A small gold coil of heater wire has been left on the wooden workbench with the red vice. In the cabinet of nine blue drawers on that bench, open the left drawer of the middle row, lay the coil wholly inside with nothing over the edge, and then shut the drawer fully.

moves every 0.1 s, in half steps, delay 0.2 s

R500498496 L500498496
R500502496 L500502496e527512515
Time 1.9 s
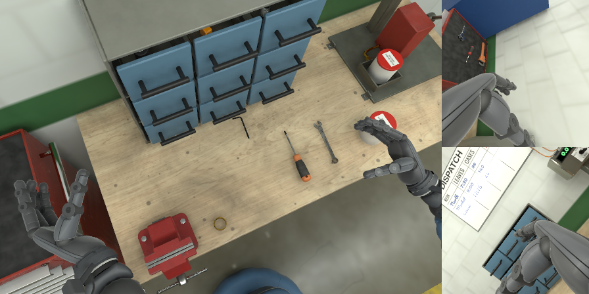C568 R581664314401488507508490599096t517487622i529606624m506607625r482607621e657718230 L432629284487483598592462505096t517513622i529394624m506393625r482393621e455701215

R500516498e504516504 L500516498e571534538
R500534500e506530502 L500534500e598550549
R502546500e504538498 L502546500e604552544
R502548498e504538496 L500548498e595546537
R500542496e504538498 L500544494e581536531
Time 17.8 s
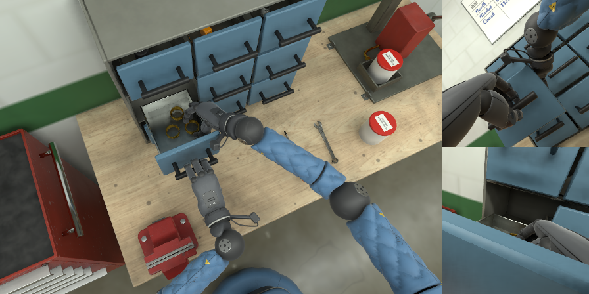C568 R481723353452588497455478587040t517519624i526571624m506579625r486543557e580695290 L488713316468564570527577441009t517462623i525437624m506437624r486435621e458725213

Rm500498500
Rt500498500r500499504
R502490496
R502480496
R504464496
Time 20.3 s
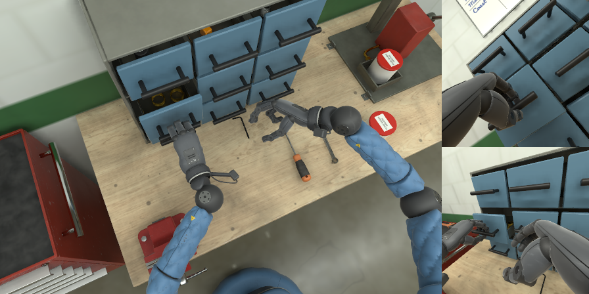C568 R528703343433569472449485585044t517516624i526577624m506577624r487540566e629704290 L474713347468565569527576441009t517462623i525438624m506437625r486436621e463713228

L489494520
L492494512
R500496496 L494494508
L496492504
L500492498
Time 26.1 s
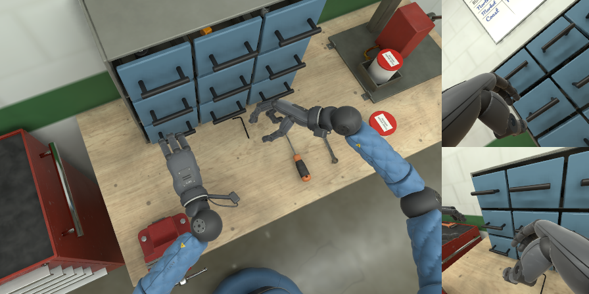C568 R528703342434569472449485585044t517516624i526577624m506577624r487540566e629704290 L474697325468564570527577442040t517481623i526425624m506425624r485425621e451713219

hold
hold
hold
hold
hold
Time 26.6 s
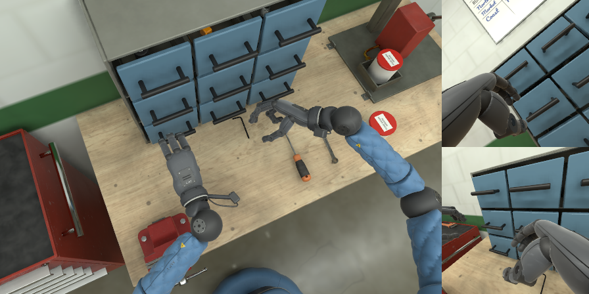C568 R529703342434569472449485585044t517516624i526577624m506577624r487540566e629704290 L474697325468564570527577442040t517481623i526425624m506425624r485425621e451713219

done
